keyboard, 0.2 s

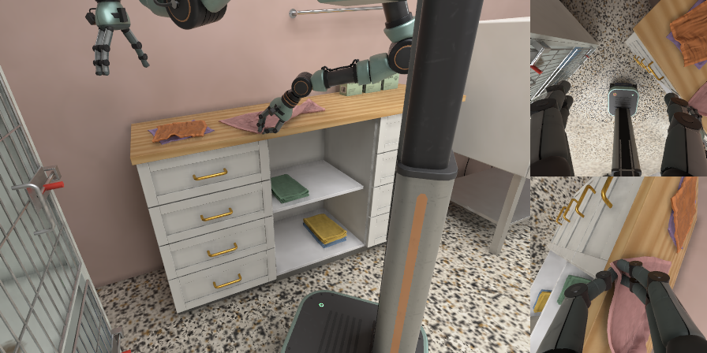R -29 350 1130, -62 72 32, -61 -70 38, 0, tips 0 -8 147, 12 5 148, -12 6 148. L -379 67 863, 0 100 0, 40 0 92, 126, tips 0 75 145, 12 -74 147, -12 -74 147. Camera 1249, -3 44 90, 100 7 0

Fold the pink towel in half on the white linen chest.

R> a1 r3 w1 k1 l1 thumb 0 12 -10 index 0 -11 -6 middle 0 -10 -6
